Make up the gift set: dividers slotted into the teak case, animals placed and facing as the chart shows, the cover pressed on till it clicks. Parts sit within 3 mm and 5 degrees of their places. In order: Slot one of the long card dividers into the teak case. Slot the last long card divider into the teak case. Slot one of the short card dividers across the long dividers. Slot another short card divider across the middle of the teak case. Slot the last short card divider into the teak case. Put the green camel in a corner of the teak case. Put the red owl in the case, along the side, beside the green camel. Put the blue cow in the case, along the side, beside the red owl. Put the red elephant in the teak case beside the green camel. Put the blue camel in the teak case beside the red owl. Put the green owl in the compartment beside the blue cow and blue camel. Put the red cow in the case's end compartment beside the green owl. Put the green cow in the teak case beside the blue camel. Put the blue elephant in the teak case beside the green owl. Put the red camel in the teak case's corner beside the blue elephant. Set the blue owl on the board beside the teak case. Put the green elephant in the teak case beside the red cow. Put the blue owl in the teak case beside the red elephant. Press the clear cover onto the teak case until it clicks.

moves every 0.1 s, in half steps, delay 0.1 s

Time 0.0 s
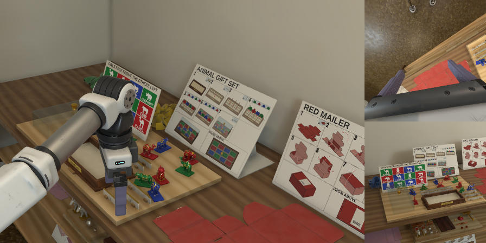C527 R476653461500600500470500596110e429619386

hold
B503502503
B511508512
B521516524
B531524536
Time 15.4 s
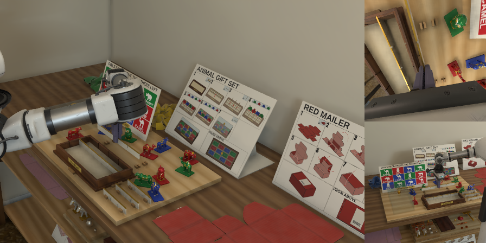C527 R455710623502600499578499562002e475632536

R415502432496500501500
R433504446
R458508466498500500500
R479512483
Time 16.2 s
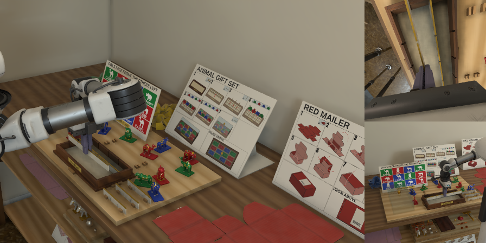C527 R434712606502600497578500562002e474628531

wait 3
R500502500500500500506
R500508502
R498510502
R498510502
R500506502
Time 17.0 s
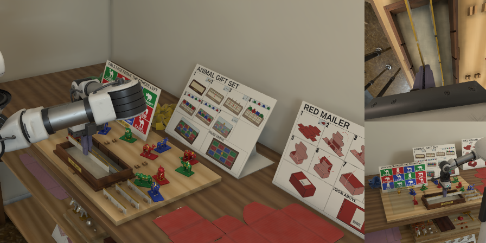C527 R434713606502600497578500562002e474629531

R500504500
R500504500
R500506500
R498506502502500502500
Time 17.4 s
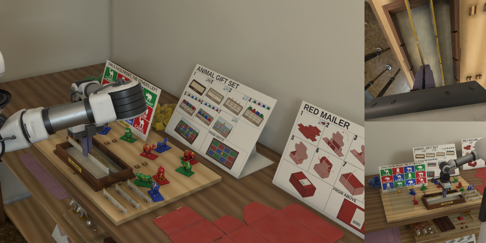C527 R434715606502600497578500562002e475629532

R498508502
R498508500502500502500
R500506502
R500504502
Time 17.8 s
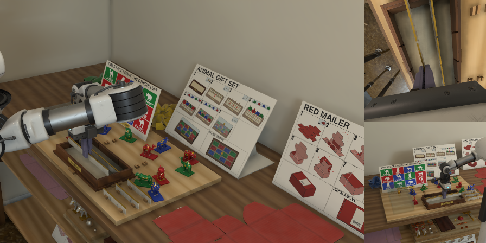C527 R434716606501600499578500562003e475631531

R500506502502500502500
R500510500
R500512500
R500512500
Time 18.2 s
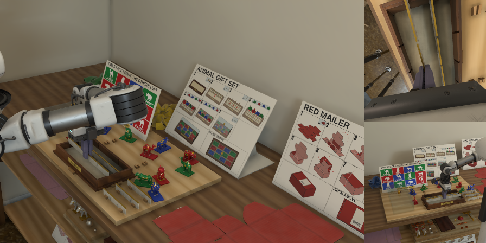C527 R434717606500600500578500562003e475632530

R500510500
R500510500
R500510500
R500510500
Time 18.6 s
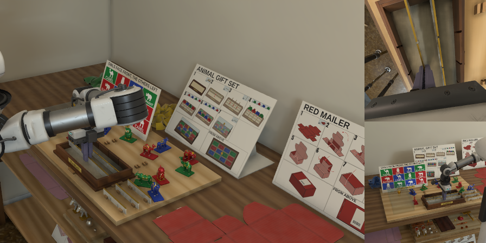C527 R434720606501600500578500562003e476633531

R500508500
hold
hold
R498502500500500502511
hold
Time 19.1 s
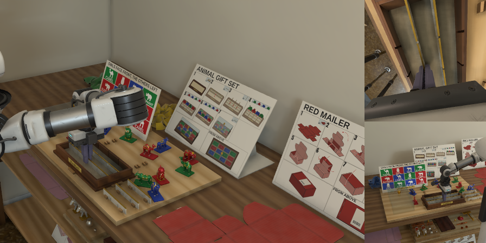C527 R434721606501600499578500562003e476634531

hold
R500502500
hold
hold
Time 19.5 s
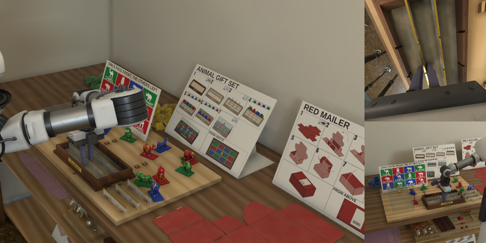C527 R434722606500600499578500562014e476634531

hold
hold
hold
hold
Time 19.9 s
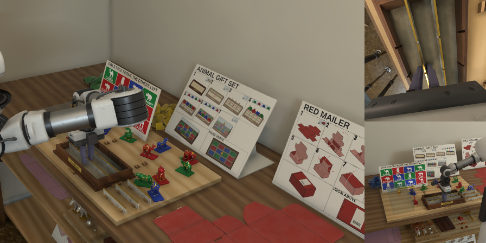C527 R434722606500600500578500562014e476634531

R500490500
R500476500
R502460498
R505450491
